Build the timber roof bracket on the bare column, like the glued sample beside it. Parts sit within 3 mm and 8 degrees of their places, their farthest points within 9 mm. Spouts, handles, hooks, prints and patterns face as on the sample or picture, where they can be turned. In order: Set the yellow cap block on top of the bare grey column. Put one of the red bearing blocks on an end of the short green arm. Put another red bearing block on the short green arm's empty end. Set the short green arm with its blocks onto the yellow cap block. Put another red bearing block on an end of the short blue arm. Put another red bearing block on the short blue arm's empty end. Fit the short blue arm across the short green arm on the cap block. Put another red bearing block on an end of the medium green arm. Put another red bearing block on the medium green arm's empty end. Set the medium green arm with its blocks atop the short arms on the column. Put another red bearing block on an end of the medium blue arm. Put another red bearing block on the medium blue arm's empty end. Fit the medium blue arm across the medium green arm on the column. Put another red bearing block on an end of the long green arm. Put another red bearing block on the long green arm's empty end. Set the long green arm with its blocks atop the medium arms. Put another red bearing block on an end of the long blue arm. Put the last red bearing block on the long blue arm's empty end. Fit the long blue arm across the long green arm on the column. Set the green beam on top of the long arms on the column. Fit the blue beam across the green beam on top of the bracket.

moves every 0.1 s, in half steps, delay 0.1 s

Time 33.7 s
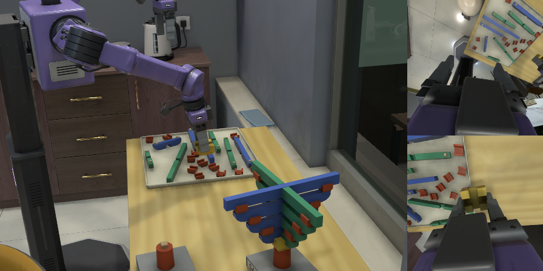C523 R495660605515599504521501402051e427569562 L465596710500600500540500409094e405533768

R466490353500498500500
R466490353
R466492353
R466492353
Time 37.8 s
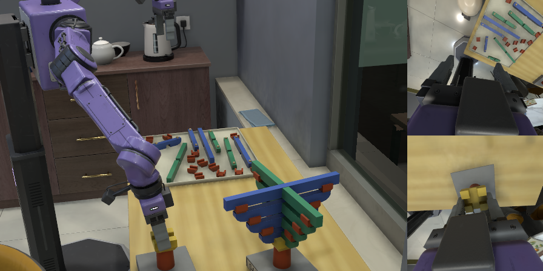C523 R471669499515599504526500403051e419581559 L465596710500600500540500409094e405533768

hold
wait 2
R500500500500500502510
R500500500500500502508
hold
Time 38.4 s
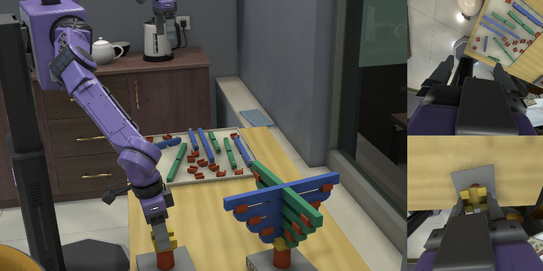C523 R471669499515599504526500403059e419581559 L465596710500600500540500409094e405532768

R500500500500500500500
R500496502
R500476502
R500458508
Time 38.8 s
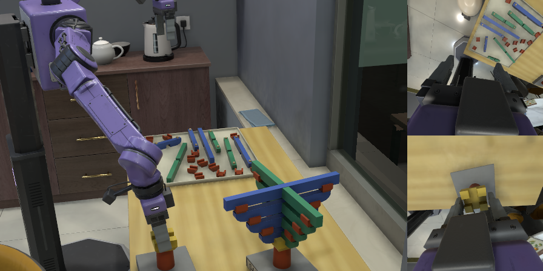C523 R471669499514599504526500403059e418580559 L465596710500600500540500409094e405532768

R502448539500492502500
R507450579500484502500
R512464615499476504500
R516480636497472504500
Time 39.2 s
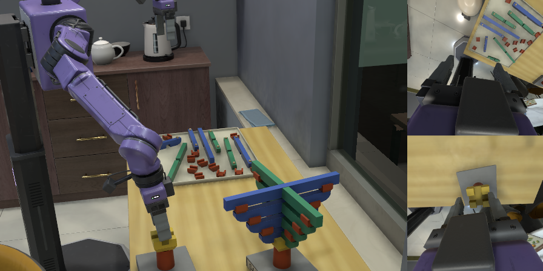C523 R472663503513599504528500404059e412575558 L465596710500600500540500409094e405532768

R516496646499470504500
R516506648499468504500
R516512648499468504500
R516514648499470504500
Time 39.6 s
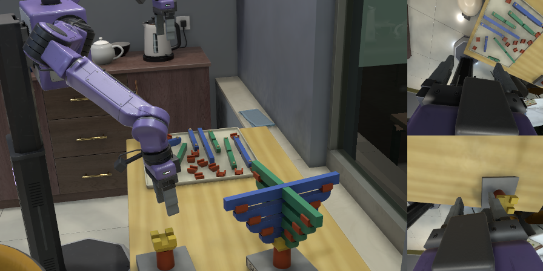C523 R474661525511599504543499410059e404566559 L465596710500600500540500409094e405532768

R515516650499470504500
R513518649499470504500
R514520647499470504500
R514520645499470504500
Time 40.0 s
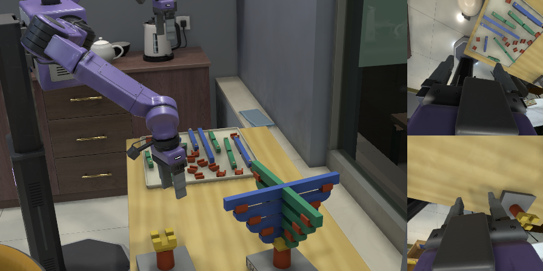C523 R477663548508600505557499418059e404562560 L465596710500600500540500409094e405532768

R514522645499470504500
R514522644497470504500
R516524644497470504500
R514526644497470504500
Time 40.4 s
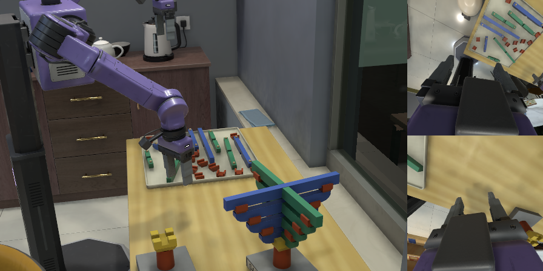C523 R479667571505600504570500429059e410562560 L465596710500600500540500409094e405532768

R514526644497470504500
R514528644498470502500
R514530644498470502500
R517530642498470502500
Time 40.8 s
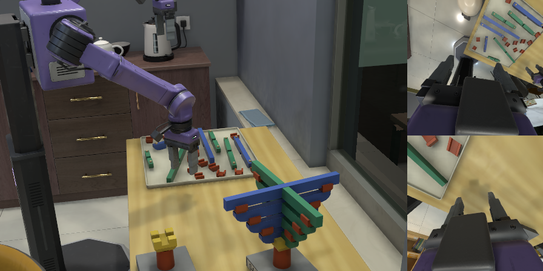C523 R482671594502600503581500441059e420568560 L465596710500600500540500409094e405532768

R515534642498470502500
R516536638496472501500
R512536623496476501500
R510534602498480502500
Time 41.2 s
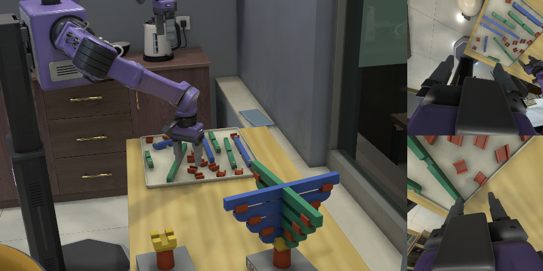C523 R484676616501600502589500455059e434578564 L465596710500600500540500409094e405532768

R508530571498486500500
R506526544500490500500
hold
R500508510
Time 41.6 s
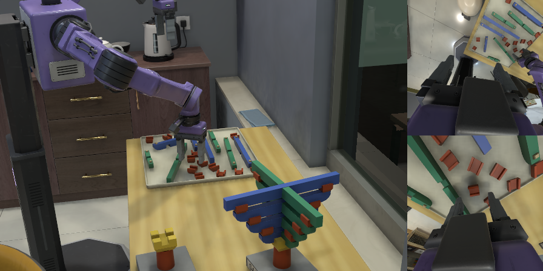C523 R486682630500600500593500464059e443586570 L465596710500600500540500409094e405532768

hold
hold
R500500500
hold
R500508498500500500476
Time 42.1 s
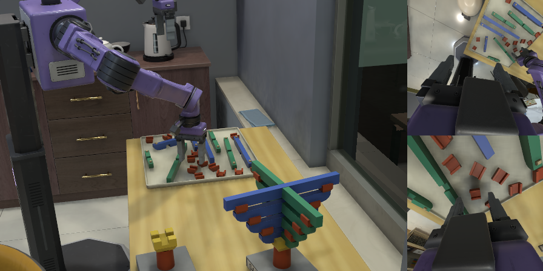C523 R486683631500600500594500465059e444587570 L465596710500600500540500409094e405532768

R500522498
R500534500
R500542500
R500540502500500498500
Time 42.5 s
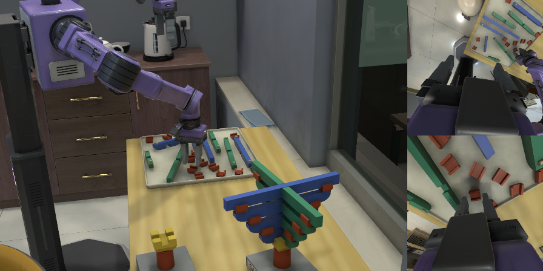C523 R486685631500600500594500465035e445588571 L465596710500600500540500409094e405533768

R500532500
R500522500
hold
hold
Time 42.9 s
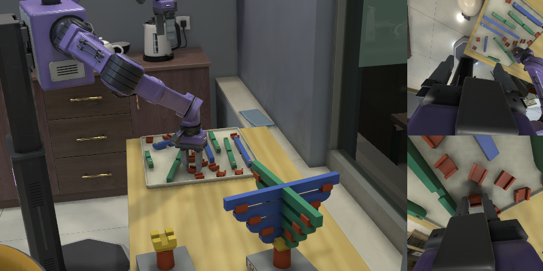C523 R486691631500600500594500465035e446590572 L465596710500600500540500409094e405532768

hold
hold
R500500500500500500465
hold
hold
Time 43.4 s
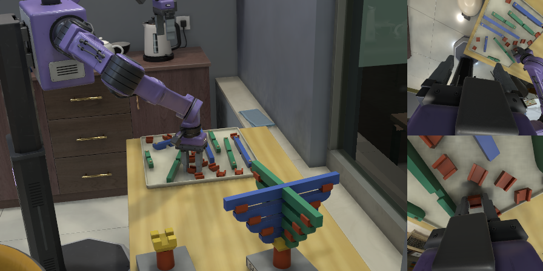C523 R486692631501600500594500465033e446591572 L465596710500600500540500409094e405532768

hold
R498492502
R498478502500502500500
R490460508500508500500
R476446520500518500500
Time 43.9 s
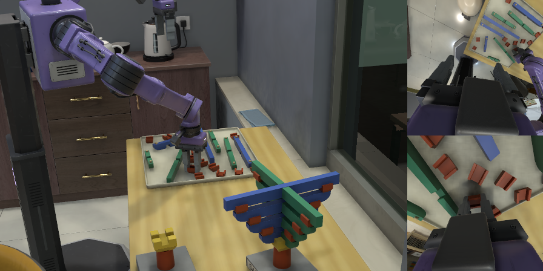C523 R486691631501600500594500465026e446590572 L465596710500600500540500409094e405533768

R459442533500528500500
R445446542500538500500
R437454549500542502500
R433464550500546502500
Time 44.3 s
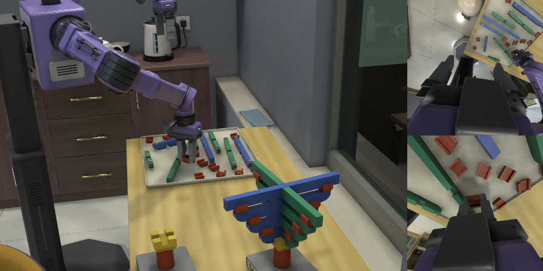C523 R480681636501600501587499450026e444587570 L465596710500600500540500409094e405533768

R433472552500546502500
R432478554500548500500
R432482554500548500500e512518511
R432486554500548500500e513528515
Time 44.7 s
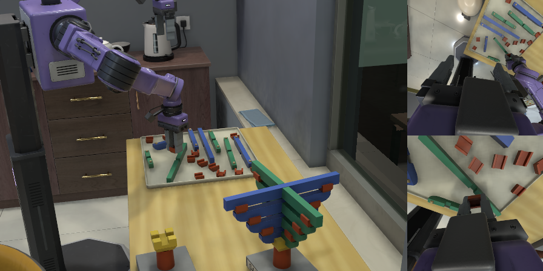C523 R470677643501600500574500432026e445588571 L465596710500600500540500409094e405533768

R432490554500546500500e519528518
R433492552500546500500e522532525
R433496552500546500500
R433500552500548500500
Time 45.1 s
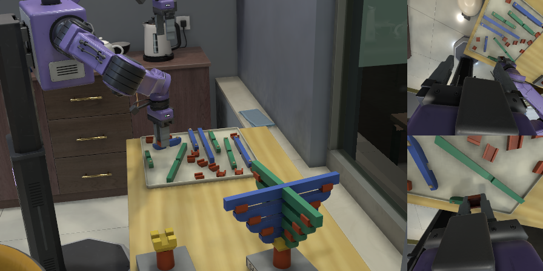C523 R460675652501600500554499416026e448592574 L465596710500600500540500409094e405533768

R437508549500544500500
R444514544500540500500
R458518535500530500500
R471520523502520500500
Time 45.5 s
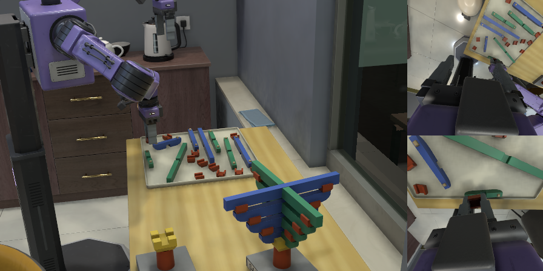C523 R450676660501600500532499405026e452598579 L465596710500600500540500409094e405533768

R483518513500512500500
hold
hold
hold
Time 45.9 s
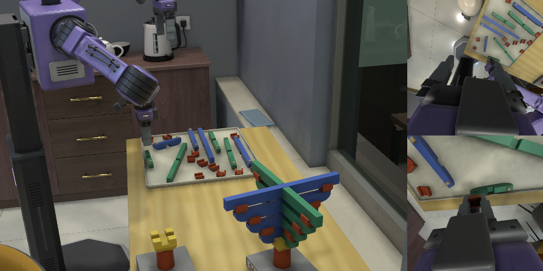C523 R446679663501600500523499403026e454602582 L465596710500600500540500409094e405533768

hold
R498516500
R498528500502500500500
R498534500
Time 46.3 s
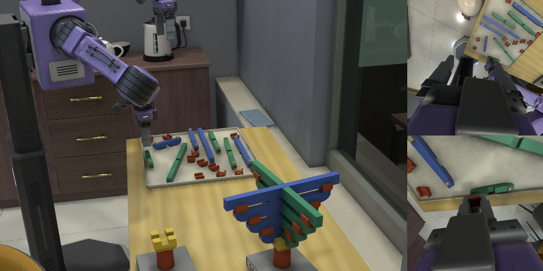C523 R446680663501600500523499403026e454602582 L465596710500600500540500409094e405533768

R500530500e494514501
R500528498e494514501
R501524496
R501512496
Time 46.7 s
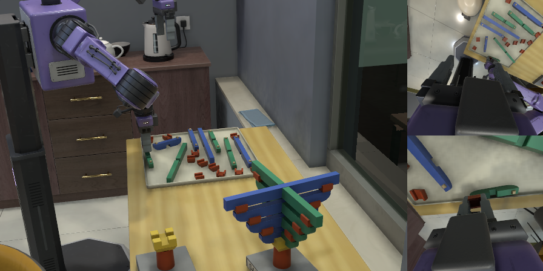C523 R446685662500600500523500403026e453604583 L465596710500600500540500409094e405533768

R501502496
R500500498
hold
hold
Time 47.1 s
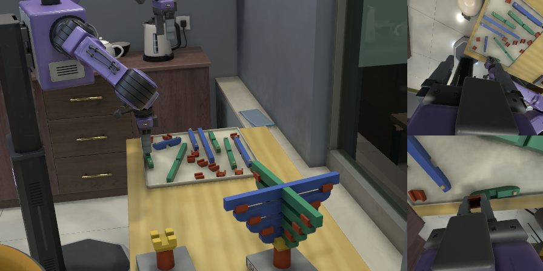C523 R446685662501600501523500403026e453604582 L465596710500600500540500409094e405533768

hold
R500500500500500500510
R500500500500500500509
R500496500
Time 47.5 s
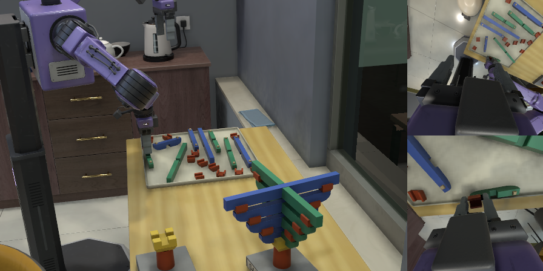C523 R446685662501600500523500403036e453604582 L465596710500600500540500409094e405533768

R500478500
R498460508500502500500
R498446538500506500500
R497446575500512500500e539524561
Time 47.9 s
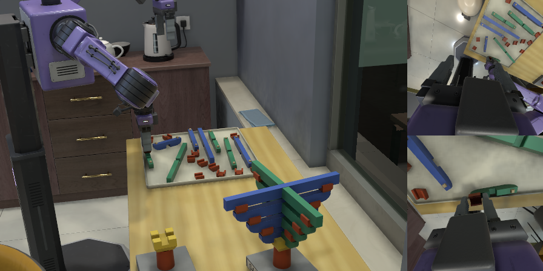C523 R446682663501600501522500403035e453603582 L465596710500600500540500409094e405533768

R495458605500518502500e552544596
R496476622498522502500e554552619
R495494629500522500500e549552632
R495508627500522500500e537548632
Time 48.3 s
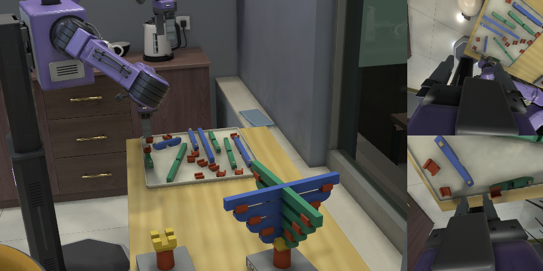C523 R445676678500600500513500401035e460608594 L465596710500600500540500409094e405533768

R494524611500518500500e521544612
R495534587500516500500
R495536556
R496532530
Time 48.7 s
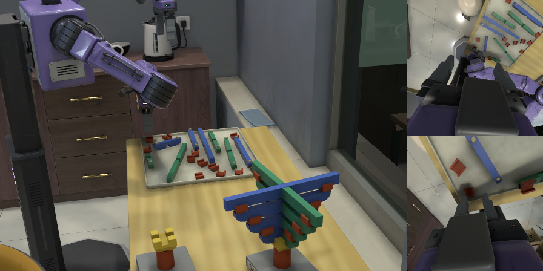C523 R445679695500600499503499400035e465615613 L465596710500600500540500409094e405532768

R498522512
hold
hold
hold
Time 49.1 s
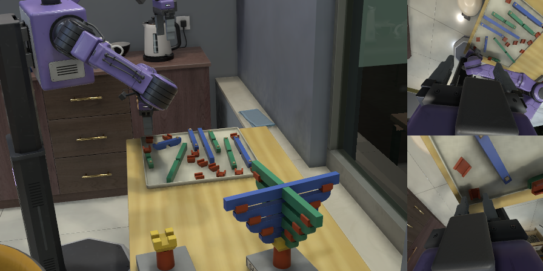C523 R444683698500600500501500400035e464617617 L465596710500600500540500409094e405532768

hold
R502514500
R500528500500502500500
R500540500e488520500
R500544500
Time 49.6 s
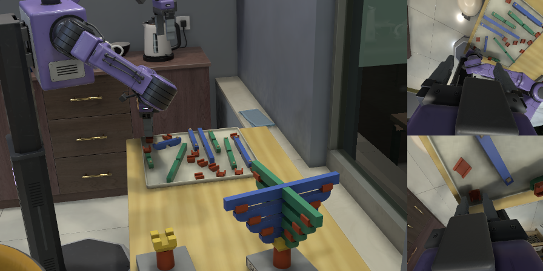C523 R444685698500600500501500400035e464618617 L465596710500600500540500409094e405532768

R500536500
R500526500
R498516500
hold
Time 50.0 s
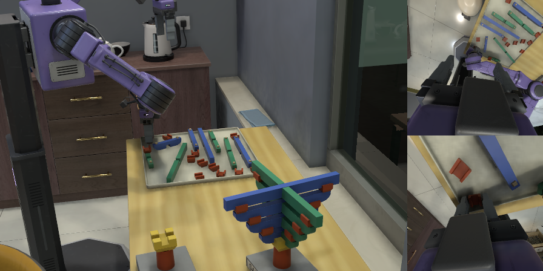C523 R444691698500600500501500400035e462621617 L465596710500600500540500409094e405533768

hold
R500500500
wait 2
R500500500500500500465
hold
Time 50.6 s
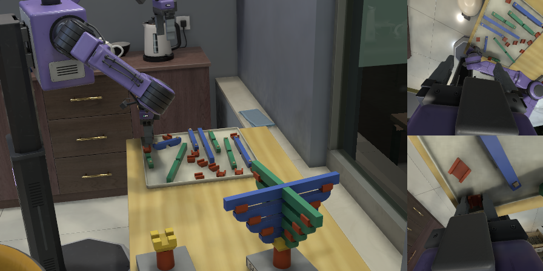C523 R444691698500600500501500400035e462621617 L465596710500600500540500409094e405533768

hold
hold
R502492498500498500500
R505480493500494500500
R511466484500486500500
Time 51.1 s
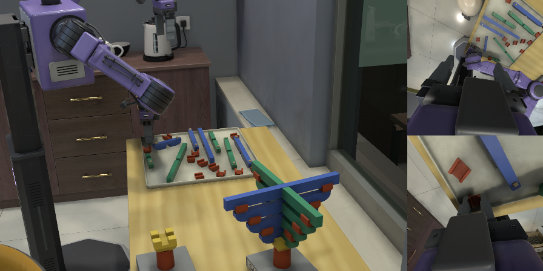C523 R444691698500600500501500400026e462621617 L465596710500600500540500409094e405533768

R516458473500474500500e509476467
R522456463500464500500e507472456
R525458454500456500500
R526462450500454500500
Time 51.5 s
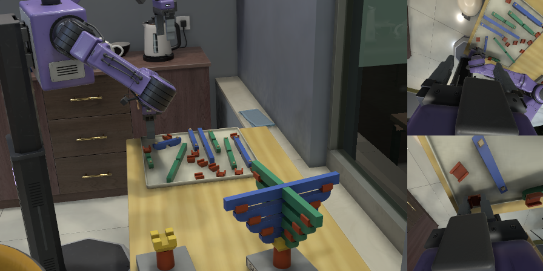C523 R447685694500600500515500401026e463617613 L465596710500600500540500409094e405533768

R527468448500452500500
R523472445500450500500
R521474445500450500500e489470443
R519476445500448500500
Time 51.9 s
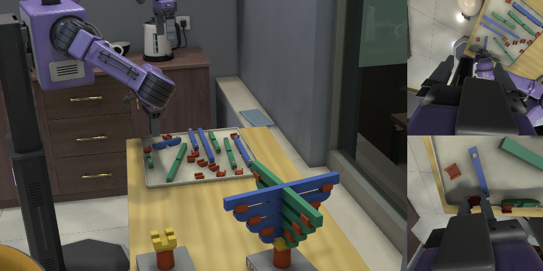C523 R451679685500600501541500409026e464612604 L465596710500600500540500409094e405533768

R517478444500450500500
R515482444498450500500
R513484445498450500500
R511484445498448500500
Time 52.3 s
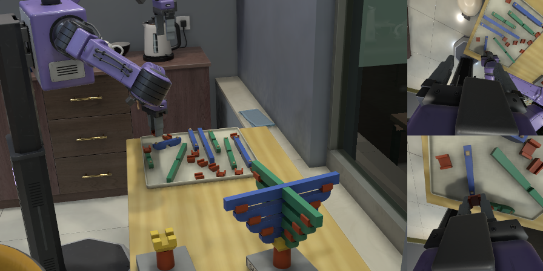C523 R454676676500600500564500423026e461606595 L465596710500600500540500409094e405533768

R509486445500448500500
R505486444500450502500e470470445
R503490444500450502500e466472444
R501490443500450500500
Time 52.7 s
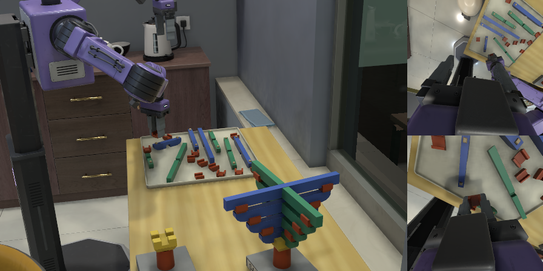C523 R455674668500600500583500444026e458601587 L465596710500600500540500409094e405533768

R499492443500448500500
R497494442500448500500
R493496442500450500500
R493498442500450500500
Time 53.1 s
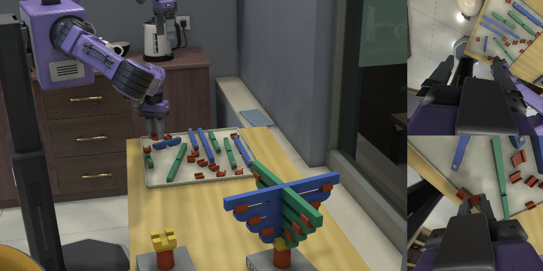C523 R455673659500600500595500470026e452596578 L465596710500600500540500409094e405533768

R489500441498450500500
R487506440498450500500
R485510442500450500500
R484516446500452500500
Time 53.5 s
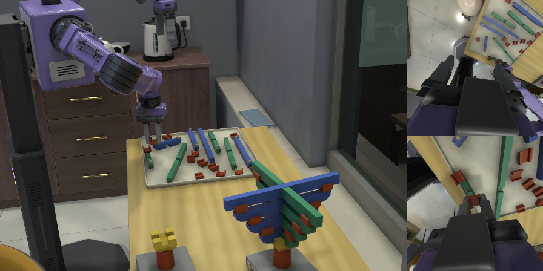C523 R454673649500600500600500497026e445590572 L465596710500600500540500409094e405533768

R485522452500458500500
R487526463500468500500
R491528474500478500500
R494524487
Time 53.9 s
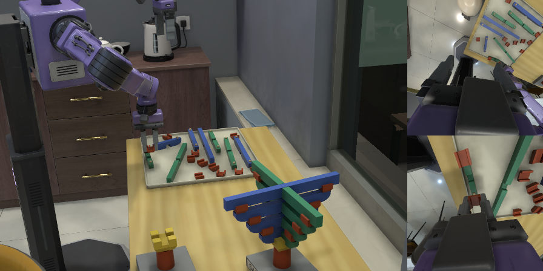C523 R451676642500600500598500519026e440585567 L465596710500600500540500409094e405533768

hold
hold
R500502500
hold
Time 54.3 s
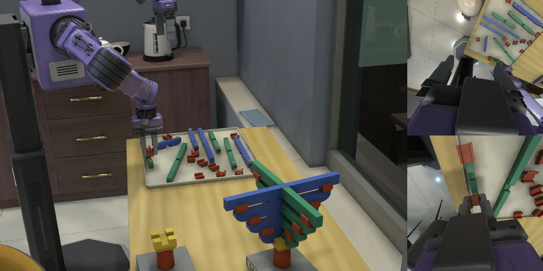C523 R451679641500600500597500522026e439585567 L465596710500600500540500409094e405533768

hold
R500514500
R502528500
R500534500
R502532500
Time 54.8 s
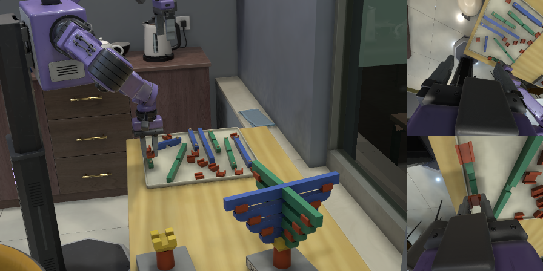C523 R451681641500600500597500522026e440586567 L465596710500600500540500409094e405533768

R500526500
R500524502
R499512504
R500502502
